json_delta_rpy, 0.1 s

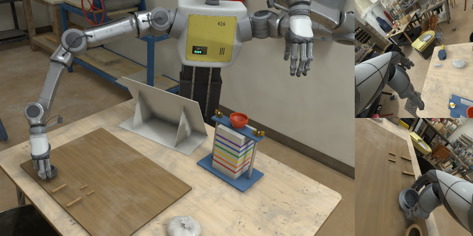R 565 -661 42, 0 0 -100, 97 26 0, 67, tips 12 9 134, 25 93 136, 7 92 135, -11 43 72. L 621 192 560, 0 0 -100, -100 0 0, 104, tips 9 10 133, 25 -112 135, 6 -113 135, -11 -113 131. Base. Camera 1613 -204 953, -85 4 -52, 2 100 6

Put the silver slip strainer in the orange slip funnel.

{"right": {"grip": 0.62, "thumb": {"thumb_x": -0.3, "thumb_y": 2.3, "thumb_z": 0.0}, "middle": {"middle_x": 0.0, "middle_y": -2.2, "middle_z": 0.0}}}
